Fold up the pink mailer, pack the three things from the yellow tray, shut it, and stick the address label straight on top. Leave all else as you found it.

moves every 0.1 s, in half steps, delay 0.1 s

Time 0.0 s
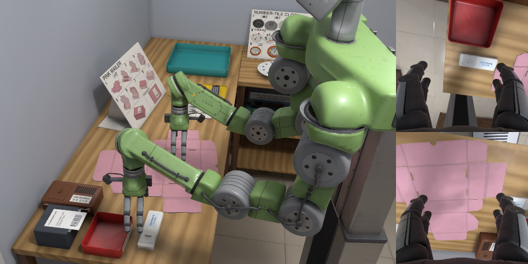C534 R488723555500600500499500400126t518426647i518574647m482574647r482426647e557680526 L459723471500600500501500600126t518574647i518426647m482426647r482574647e528676440

R503498499 L503498499
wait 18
B500498500
B499493500
B497485500
B496476501
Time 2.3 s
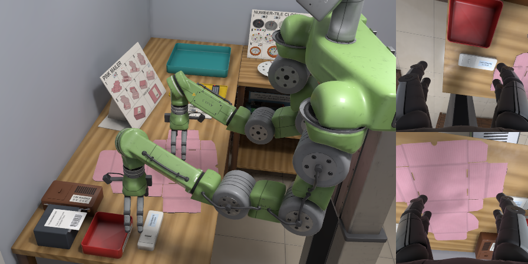C534 R488722555500600500499500400126t518426647i518574647m482574647r482426647e557680527 L459723472500600500501500600126t518574647i518426647m482426647r482574647e528676441

B495469501
B494462501
R502502505 B492456501
B491449501
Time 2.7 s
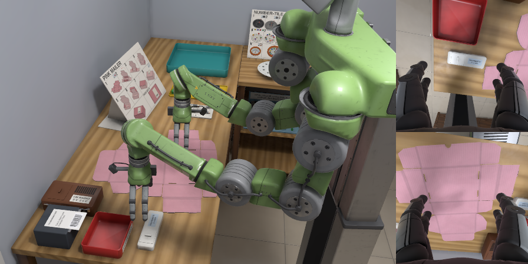C534 R491723569500600500499500400126t518426647i518574647m482574647r482426647e559680538 L462723485500600500501500600126t518574647i518426647m482426647r482574647e530676452

B491445501
B490441501
B490438502
B489436502
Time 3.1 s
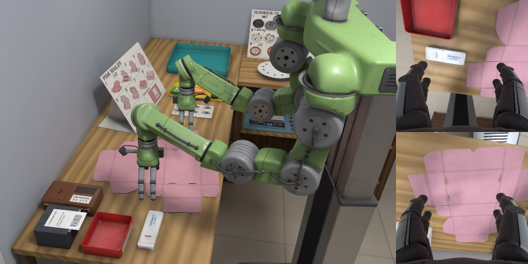C534 R494723591500600500499500400126t518426647i518574647m482574647r482426647e563680560 L466723508500600500501500600126t518574647i518426647m482426647r482574647e534676474

B489434502
L501500498 B489433502
B490434502
B490436501
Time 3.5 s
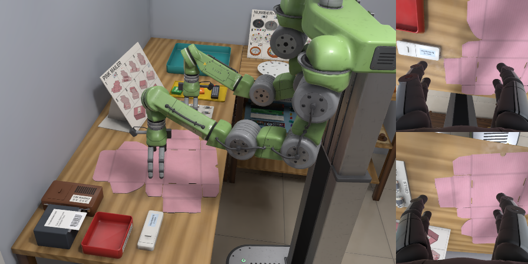C534 R498723615500600500500500400126t518426647i518574647m482574647r482426647e567680587 L470723531500600500500500600126t518574647i518426647m482426647r482574647e539676500

B490439501
B490442501
B491446502
B491451501
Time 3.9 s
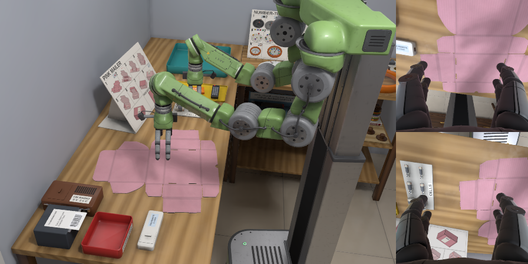C534 R502723640500600500500500400126t518426647i518574647m482574647r482426647e571680612 L474723556500600500500500600126t518574647i518426647m482426647r482574647e543676526

B492457501
B494463501
B496470501
B497478501
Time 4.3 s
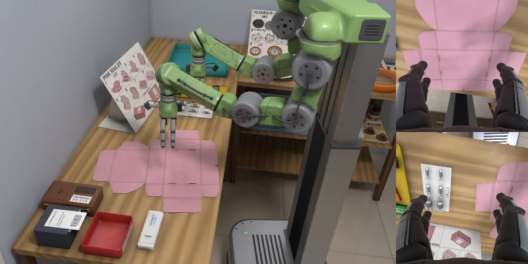C534 R505723660500600500500500400126t518426647i518574647m482574647r482426647e574680630 L477723575500600500499500600126t518574647i518426647m482426647r482574647e547676544

B497486500
hold
hold
hold
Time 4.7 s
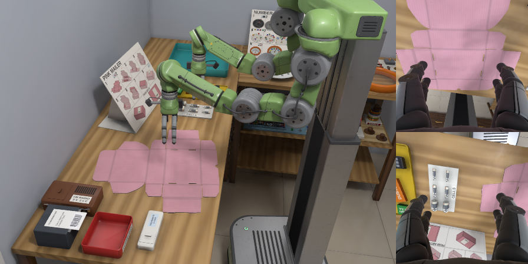C534 R506723665500600500500500400126t518426647i518574647m482574647r482426647e575680637 L478723580500600500499500600126t518574647i518426647m482426647r482574647e548676550

hold
hold
hold
hold
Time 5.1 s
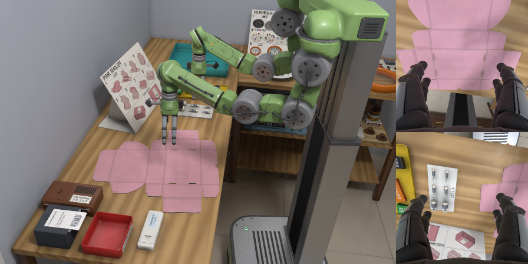C534 R506723664500600500501500400126t518426647i518574647m482574647r482426647e575680636 L478723579500600500499500600126t518574647i518426647m482426647r482574647e548676550

hold
hold
hold
R490502485498500499500t500505500i500495500m500495500r500505500 L505502496500484500500t500495500i500505500m500505500r500495500
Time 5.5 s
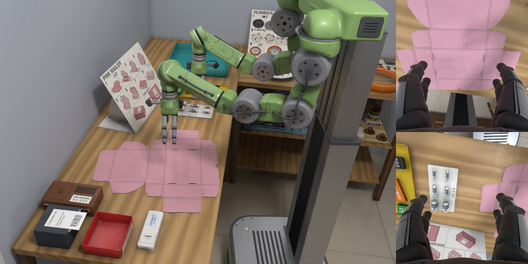C534 R506723664500600500500500400126t518426647i518574647m482574647r482426647e575680637 L478723580500600500499500600126t518574647i518426647m482426647r482574647e548676550

R479508475496500500500t500510500i500490500m500490500r500510500 L505504496498468499500t500489500i500511500m500511500r500489500
R473510470495500502500t500511500i500489500m500489500r500511500 L507504495499460497500t500488500i500512500m500512500r500488500
R473510470495500502500t500510500i500489500m500489500r500511500 L505502496499460497500t500490500i500511500m500511500r500489500
R474510468495500502500t500507500i500489500m500489500r500511500 L507504495498460499500t500494500i500511500m500511500r500489500
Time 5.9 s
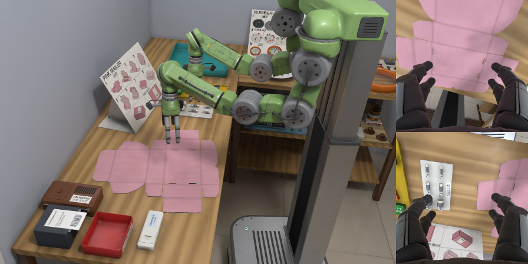C534 R501725660500600497500497400110t518437647i518563647m482563647r482437647e572681637 L479723579501600499478501598109t518562647i518438647m482438647r482562647e548677550

R474510468494500499500t500506500i500489500m500489500r500511500 L507504495498460499500t500495500i500511500m500511500r500489500
R474508468494500499500t500505500i500489500m500489500r500511500 L508504493498460499500t500495500i500511500m500511500r500489500
R473508470495500502500t500506500i500489499m500489499r500511499 L506504494499460497500t500494499i500511498m500511498r500489498
R473510470495500502500t500507500i500489495m500489495r500511495 L507506495499460497500t500493500i500511494m500511494r500489494
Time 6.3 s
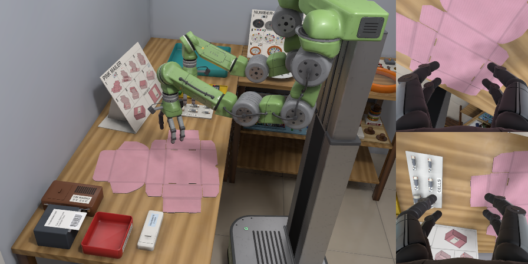C534 R496727654501600493500493400091t518444647i518551647m482551647r482449647e568682637 L480724578502600499455502589091t518556647i518449647m482449647r482551647e548678550

R473510470495500502500t500508500i500488490m500488490r500512490 L507504495498460499500t500492500i500512489m500512489r500488489
R473510470495500502500t500509498i500487485m500487485r500513485 L507504495498460499500t500491498i500513486m500513486r500487486
R474510468495500502500t500509494i500489488m500489488r500511488 L507504495499460497500t500491494i500511489m500511489r500489489
R474508468493500501500t500509491i500490493m500490493r500510493 L506504494499460497500t500491491i500510494m500510494r500490494
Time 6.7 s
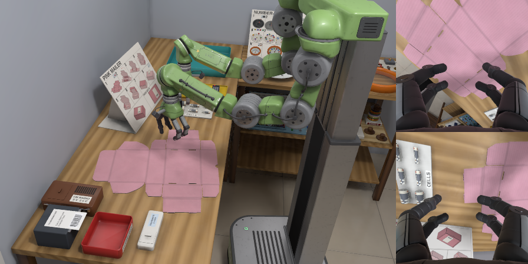C534 R489729647500599489501489401061t518456646i518533635m482533635r482467635e563683637 L481726578504600499429504570061t518544645i518468634m482468634r482532634e548680549

R474508468t500509488i500491498m500491498r500509498 L507504495499460497500t500491488i500509498m500509498r500491498
R473510470495500502500t500511489i500488500m500488500r500512500 L507504495498460499500t500489490i500512500m500512500r500488500
R473510470495500502500t500510493i500495500m500495500r500505500 L506504492498460499500t500490493i500512500m500512500r500488500
R473508470493500501500t500508497i500495500m500495500r500505500 L508506493499460497500t500492497i500512500m500511500r500488500
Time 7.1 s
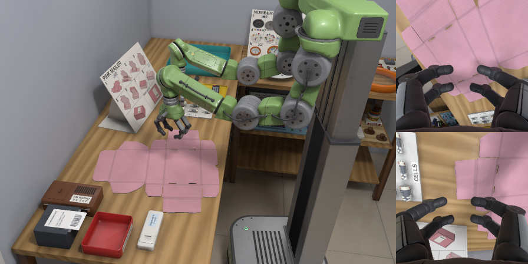C534 R483732641500599485501485401036t518469632i518521631m482521631r482479631e558684637 L482727577506600499412505547036t518531633i518480631m482480631r482520631e548682549

R473508470t500507499i500497500m500497500r500503500 L507504495499462497500t500492499i500505500m500505500r500495500
R473510470495500502500t500506500 L507504495499462497500t500490500i500504500m500504500r500496500
R473510470493500501500t500505500 L506504494499460497500t500488500e498500499
R475510471493500501500t500505500 L506504494499460497500t500497499i500502499r500498499e501498494
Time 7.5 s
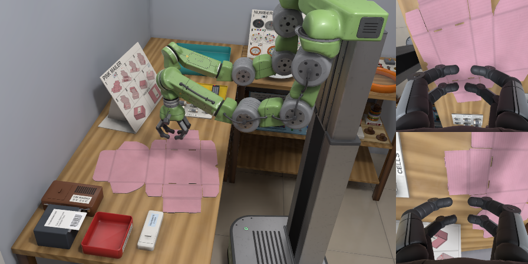C534 R477734635500598481501481402023t518478631i518517631m482517631r482483631e553685636 L483728576508600501402507521016t518520631i518488631m482487631r482512631e548683548

R475508471495500502500t500500499i500499499m500499499r500501499 L507504495499460497500t500497497i500508496m500508496r500492496
R474508468495500502500t500502499i500496498m500496498r500504498 L507506495499460497500t500498500i500501500m500501500r500499500
R474508468495500502500t500502500i500500499m500500499r500500499 L507504495501460498500t500495501i500499501r500501501e503504495
R475510471496500500500t500502500i500498500m500498500r500502500 L506504494501460498500t500499501i500499501m500500501r500501501
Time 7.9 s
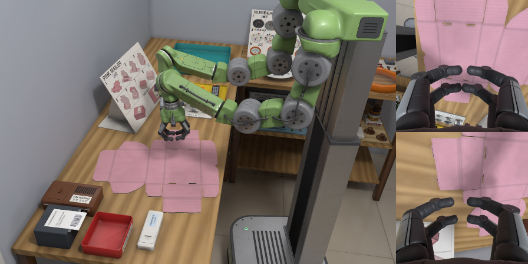C534 R471736629501597477501477403019t518481630i518515630m482515630r482485630e548685635 L484729575509600502401509492007t518514630i518492629m482492629r482508629e549684547

R475510471495500502500t500502500i500502501m500502501r500498501 L506504492501460498500t500495497i500507496m500507496r500493496
R473510470495500502500t500501500 L508504493501460498500t500498500i500499500m500499500r500501500
R476510472495500502500 L508504493501460498500i500497501r500503501
R485504481 L507504495503460499500m500496502r500504502
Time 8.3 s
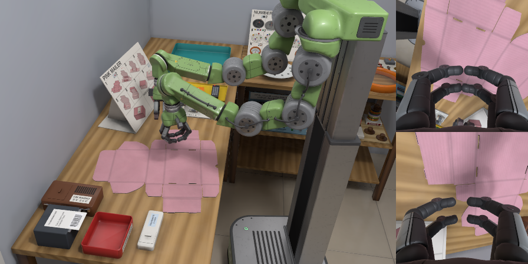C534 R465739623501597474501474403017t518483630i518516630m482516630r482484630e543684634 L485730574509599506407511464002t518511629i518493629m482492629r482508629e550686546

R496500491497500501500 L507504495503460499500
L507504495501460498500i500499501
L507504495501460498500
L507504495503462499500
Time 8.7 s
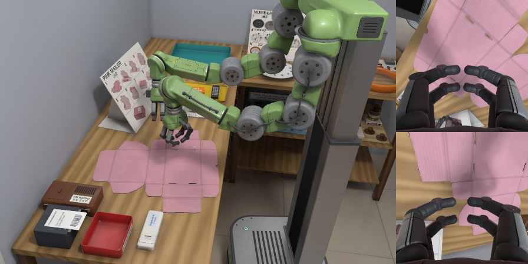C534 R464739621500596472501472404018t518483630i518517630m482517630r482483630e541684634 L486731573508599509419512442006t518511630i518489630m482490630r482511630e552689544

L507504495503462499500
L507504495503460499500
L507504495503460499500
L508506493502460496500
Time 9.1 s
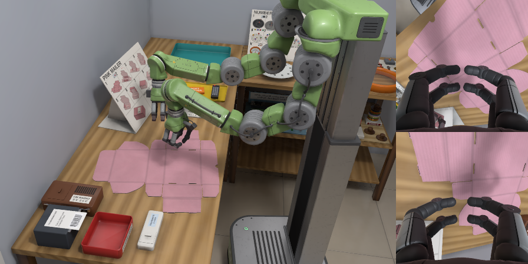C534 R464739621500596472501472404018t518483630i518517630m482517630r482483630e541684634 L487733572505599513441514420006t518511630i518489631m482489630r482511630e554693543

L508504493502460496500
L507504495501460498500
L507504495503460499500
L507504495503460499500
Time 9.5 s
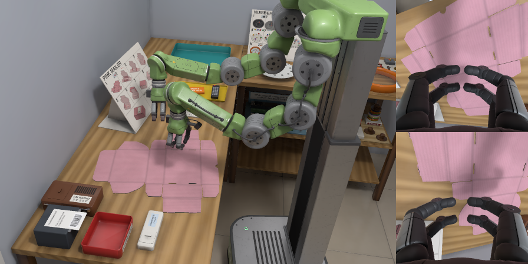C534 R464739621500596472501472404018t518483630i518517630m482517630r482483630e541684634 L488734571503599515466515407006t518511630i518489631m482489631r482511630e556696542

L507504495503460499500
L509506496501462498500
L507504495501464498500
L506502497501476498500
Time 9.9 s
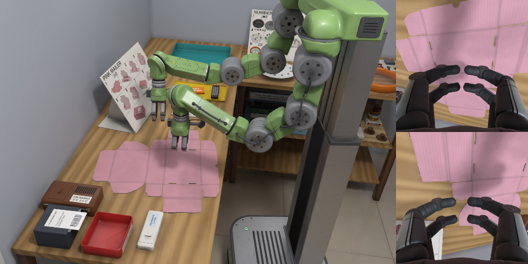C534 R464739621500596472501472404018t518483630i518517630m482517630r482483630e541684634 L489735570499599517494517402006t518511630i518489631m482489631r482511630e559699541

hold
hold
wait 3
R504498500 L503498499
hold
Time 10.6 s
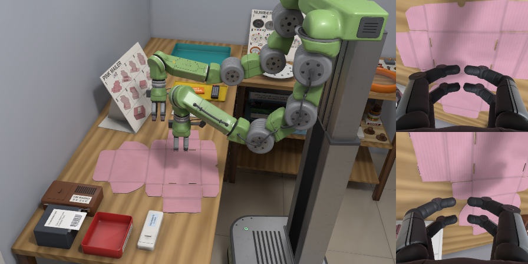C534 R464739621500596472501472404018t518483630i518517630m482517630r482483630e541684634 L489735570499598517501517402006t518511630i518489631m482489631r482511630e560700540

hold
hold
R503536499 L503530499
R503574499 L501564498
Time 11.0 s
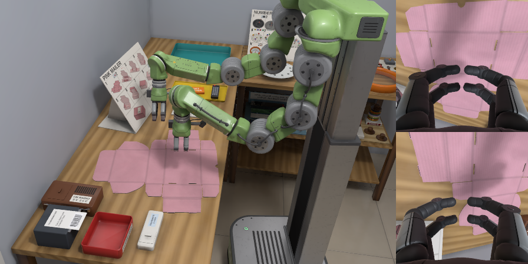C534 R464739621500596472501472404018t518483630i518517630m482517630r482483630e541684634 L489735570499598517501517402006t518511630i518489631m482489631r482511630e560700540

R504598497 L501582498
R501588498 L498580499
R501556498 L501580498
R503520499 L504578497
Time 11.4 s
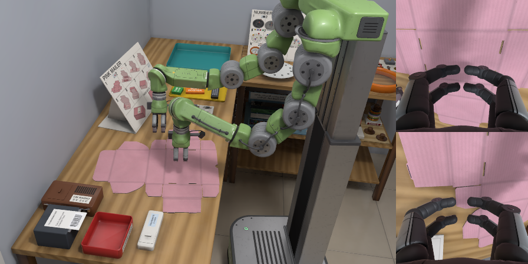C534 R464754621501596472501472404018t518483630i518517630m482517630r482483630e540688634 L489748570499599517501517401006t518511630i518489631m482489631r482511630e563703539

L504560497
L503542499
L501532498
L501532498
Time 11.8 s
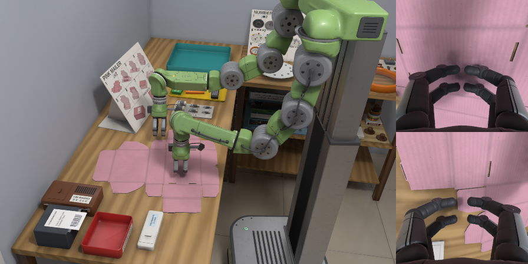C534 R464759621500596472501472404018t518483630i518517630m482517630r482483630e541689634 L489763570499598517501517402006t518511630i518489631m482489631r482511630e564705539

L501532498
L503536499
L504536500t500502503
Lt500503504r500503503
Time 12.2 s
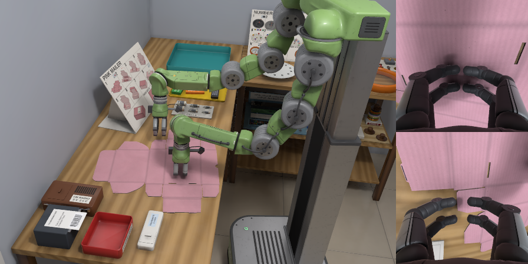C534 R465758621500596472501472404018t518483630i518517630m482517630r482483630e541689634 L489766570497599517501517401004t518509628i518489631m482489631r482509628e564705539

R494504499 L504536500504502497500t500504505r500503504
Lt500504506r500504504
Lr500504505
Lt500505507
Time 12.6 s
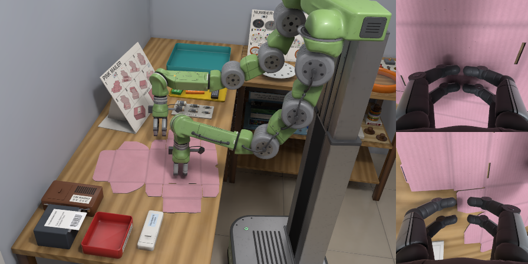C534 R465758621500596472501472404018t518483630i518517630m482517630r482483630e540689634 L489766570497599516502516401004t519509627i518489630m482489631r482509628e564705539

Lr500505505
R493502501 Lt500506508i500500501r500505506
R490504502 Lt500507508r500506506
R490506502
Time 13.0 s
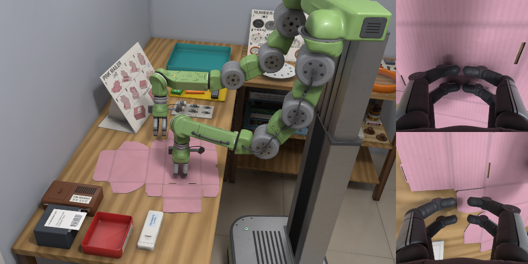C534 R465758621500596472501472404018t518483630i518517630m482517630r482483630e540689634 L489766569497599516501516401004t519509628i518489630m482489631r482509629e564705539

Lt499508509r500507507
Li500500501
R496502500 Lt499509509r500508507
Lt499510510r500508507
R494514499507500499500 Lr500509507
R493534496519500499500 Lt500511510
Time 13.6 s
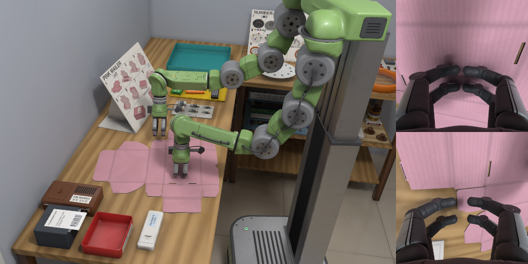C534 R464759621500596472501472404018t518483630i518517630m482517630r482483630e539688634 L489766570497599516501516401004t518509628i518489631m482489631r482509629e564705539

R495544493521500500500 Lt500511510r500509507
R495538493 Lt500512511r500510508
R497526489
R496512482 Lt499513511
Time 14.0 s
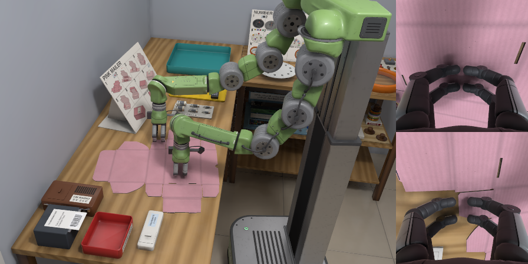C534 R464764620500598482501482402018t518483630i518517630m482517630r482483630e538689631 L489766570497599516501516401004t519509629i518489631m482489631r482509629e564705539

R497506480 L504538500t499513511i500500499r500511508
R498504487
R497496489 Lt499513511
R497484489496500498500t500502500r500502500 Lt499513511
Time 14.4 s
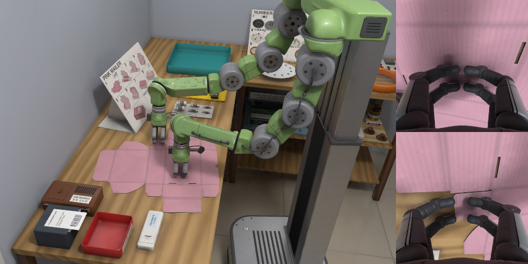C534 R464766618499599483501483401020t518481631i518517630m482517630r482481631e538689630 L489765570497599516501516401005t518510630i518489631m482489631r482510630e563705539

R497468485494500499500t500504499r500503499
R498458478489500499500t500505499r500505499
R498452461488500498500t500506498r500506498 Lt499513511r500511507
R500452441488500498500t500506497i500497499m500497499r500506497 Lt499513511
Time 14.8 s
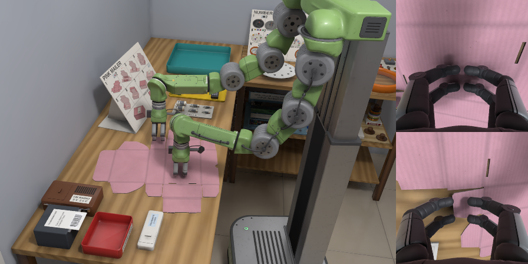C534 R464760617499598480501480402022t518479632i518517630m482517630r482479632e539688630 L489765570498599516501516401006t518511630i518489630m482489631r482511631e563705539

R499466420t500507497i500495498m500495498r500509496 Lt499513511r500510507
R500488410r500507497 Lt500503503i500502499m500502499r500499501
R501514408502500496500i500496498m500496498 Lt500499499i500506497m500506497r500494497
R499536416505500498500t500500503i500497499m500497499r500501502 Lt500498499i500506497r500493497
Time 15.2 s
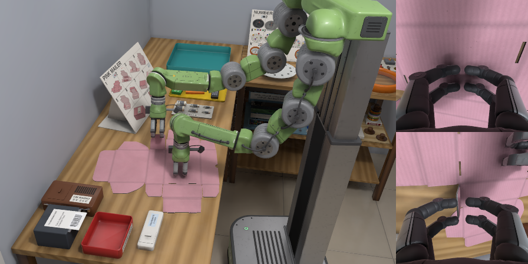C534 R464750607499597475501475403012t518486627i518514629m482514629r482486627e539687626 L489765570497599516501516401006t518511630i518489630m482489631r482512631e563705539

R499554429507500499500i500497499m500497499r500500502
R499558443506500501500t500497502i500506503m500506503r500494504 Li500501500m500501500r500499501
R499550463t500496502r500494503 Lt500502503i500499501m500499500r500501502
R499526484t500495502r500495502 Li500498501m500498501
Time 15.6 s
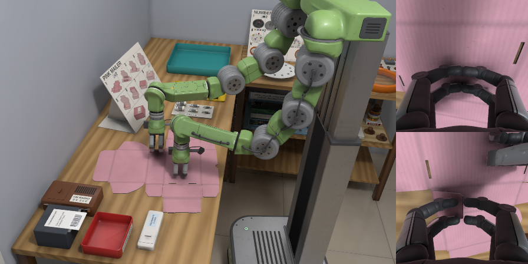C534 R464759589500598481501481402009t518486629i518511628m482511628r482487629e537687619 L488766569497599515502515401000t518507627i518494628m482493629r482507627e564705539

R497486501500500500500 Lt500502503r500502502
R498444508 Lt500503503i500498501m500498501
R506420514 Lt500503504r500502503
R522420523e531494514 Li500498502r500502503e505506496
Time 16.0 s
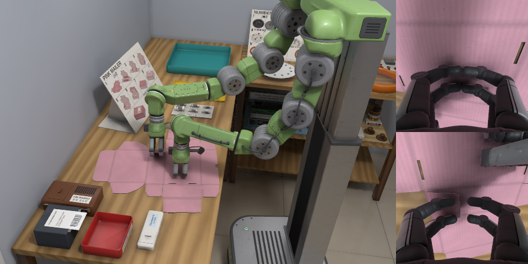C534 R464757588500598481501481402019t518482631i518517631m482517631r482483631e538687618 L488766569497599515502515401000t518508626i518492629m482492629r482508627e564705539

R546446538t500501500 Lr500502503
R570480553499500497500
R588506560
R593514563 Li500497502m500499501
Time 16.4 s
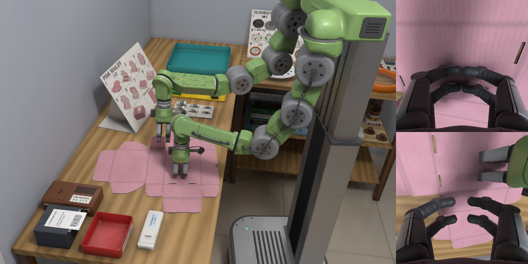C534 R473745594499598481501481402019t518482631i518517631m482517631r482483631e548689622 L488766569497599515502515401000t518508627i518492629m482491630r482508627e564705539

R593514563499500497500
R592514562
R592514562499500497500
R592514562
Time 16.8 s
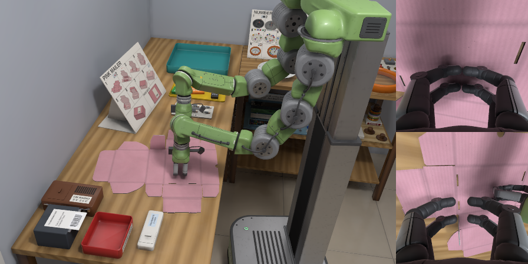C534 R493747607499598480501480402019t518482631i518517631m482517631r482483631e568695628 L488766569497599515501515401000t518508627i518492629m482491630r482508628e564705539

R590522561
R586536556
R563562543504500497500
R534590522505500498500 Lr500502503
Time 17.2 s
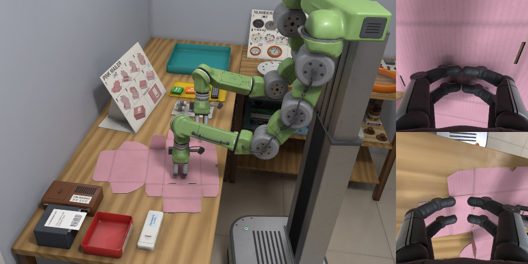C534 R512750618499598479501479402019t518482631i518517631m482517631r482483631e588697631 L488766569497599515501515401001t518508627i518492629m482491630r482508628e564705539

R510586507505500498500
R499558497
R497528489
R498512478
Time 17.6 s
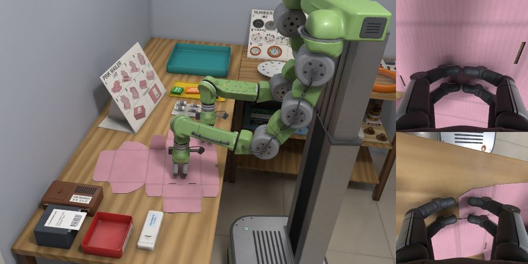C534 R517765621500598482501482402019t518482631i518517631m482517631r482483631e593700631 L488766569497599515501515401001t518508627i518491629m482490630r482508628e564705539

R498508478
R499506486t500501501r500500501
R498498490r500503500
R499486488496500498500t500504500
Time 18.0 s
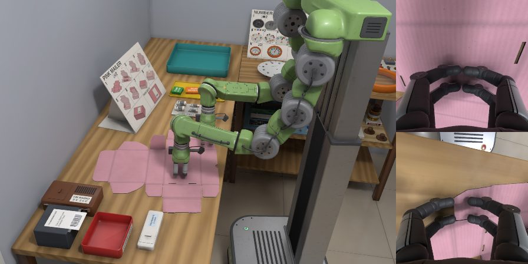C534 R516766619500599483501483401021t518480631i518517631m482517631r482480631e592700631 L488766569497599515501515401002t518509627i518491629m482490630r482509628e564705539

R498470483492500498500t500505499r500505499 Li500499501r500501502
R500456475489500499500t500507498r500506498
R499450459488500501500t500509497r500508497
R498450440489500499500t500510496r500509496 Lm500500499
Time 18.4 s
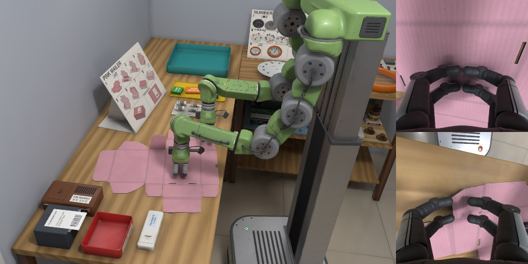C534 R517760617500598480501480402023t518477633i518517631m482517631r482478633e593699631 L488766569497599515501515401002t519509627i518491629m482490630r482509628e564705539

R495462423490500497500t500511496r500510496 Lt500501503i500500501m500501499r500499501
R498482410495500497500t500512496r500502499 Lt500500503i500501500m500502499
R498512409501500498500t500508500r500496503 Lr500498501
R499534416505500498500r500491506
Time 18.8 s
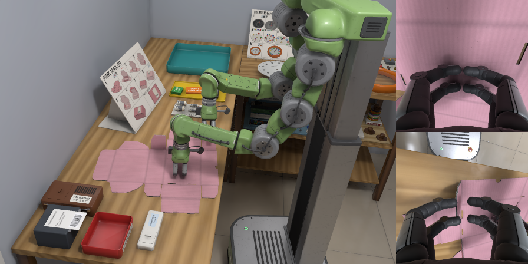C534 R517750605500597476501476403013t518488626i518517631m482517631r482491625e591698631 L488766569496599515501515401002t518509627i518491629m482491630r482509628e563705539

R499552429505500498500t500497504r500491506
R498558444504500500500t500496503r500497502 Lt500502503m500499500r500501502
R498550465t500495503r500499500 Li500499500
R498526483500500500500t500496501r500501499 Lt500503503i500499501m500499501r500502502
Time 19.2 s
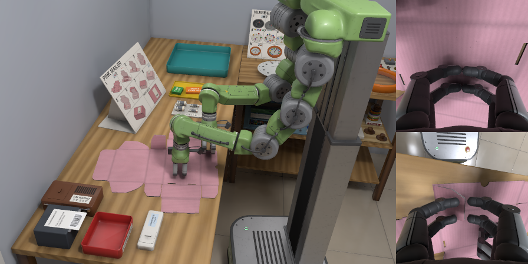C534 R517759590500598481501481402013t519488630i518517631m482517631r482482631e587701630 L488766569497599515501515401000t519508627i518492629m482492629r482508628e564705539

Rt500497500 Li500498501
hold
Lm500499500
R497502501500500500500
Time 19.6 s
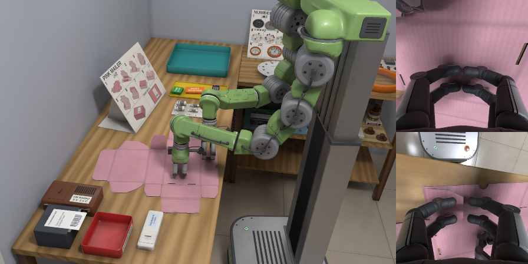C534 R517762588500598481501481402017t519484631i518517631m482517631r482483630e587701630 L488766569497599515501515401001t519508627i518492629m482491630r482508628e564705539

R496494503
R495464502500502500500e500484500 Le506506497
R493432505 Li500499501m500501500
R486418518500502500500 Li500500501r500500502
